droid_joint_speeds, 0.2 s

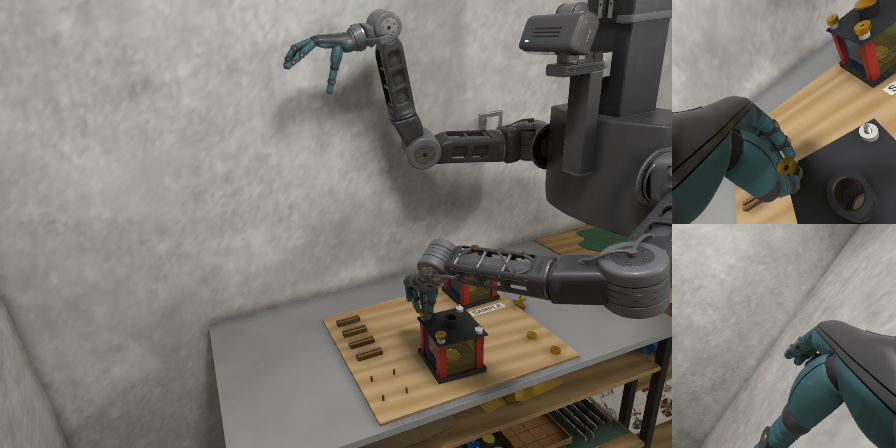R joints 88 13 -10 81 11 -94 8, 666 -286 709, 59 -6 -81, 80 -7 59, 96, tips 15 -12 123, 21 106 124, 4 106 125, -13 107 122. L joints 78 28 -91 88 103 -52 -40, 514 -20 147, 1 -1 -100, 2 100 -1, 17, tips 16 -31 124, 24 -63 126, 6 -63 126, -10 -43 56. Torso joints 358. Base. Camera 971 881 830, -25 -88 -39, -94 31 -10

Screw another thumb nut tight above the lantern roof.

[0.00, 0.00, 0.00, 0.00, 0.00, 0.00, 0.00, 0.00, 0.000, 0.000, 0.000, 0.000, 0.000, 0.000, 0.000, 0.000, 0.000, 0.000, 0.000, 0.000, -0.16, -0.52, 0.34, -0.89, 0.56, -1.23, -2.04, 0.98, 0.000, 0.000, 0.000, 0.000, 0.000, 0.000, 0.000, 0.000, 0.000, 0.000, 0.000, 0.000, 0.000, 0.000, 0.000, 0.00]
